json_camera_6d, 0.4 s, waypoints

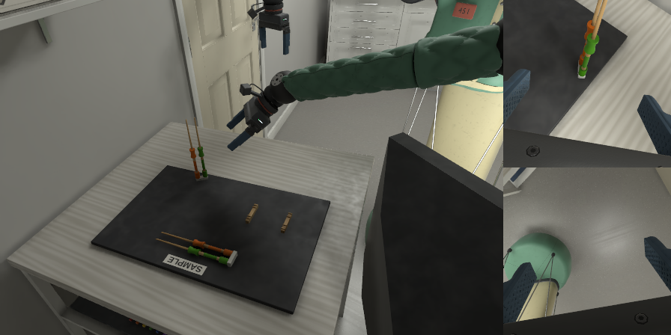R 85 -447 1242, 7 80 60, -64 -42 64, 110. L -58 -96 981, -72 59 36, -8 -59 80, 110. Base. Camera 1492, -6 -80 -60
{"right": {"position": [0.085, -0.447, 1.242], "rotation": [-0.762, 0.428, -0.486, -0.644, -0.423, 0.637], "gripper": 0.110}, "left": {"position": [-0.058, -0.096, 0.981], "rotation": [-0.685, -0.552, -0.475, -0.077, -0.594, 0.800], "gripper": 0.110}, "base": [0.000, 0.000, 0.000]}

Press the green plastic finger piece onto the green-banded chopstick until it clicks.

{"right": {"position": [0.085, -0.447, 1.242], "rotation": [-0.762, 0.429, -0.486, -0.644, -0.424, 0.637], "gripper": 0.110}, "left": {"position": [-0.056, -0.097, 0.979], "rotation": [-0.686, -0.551, -0.475, -0.077, -0.594, 0.801], "gripper": 0.110}, "base": [0.000, 0.000, 0.001]}
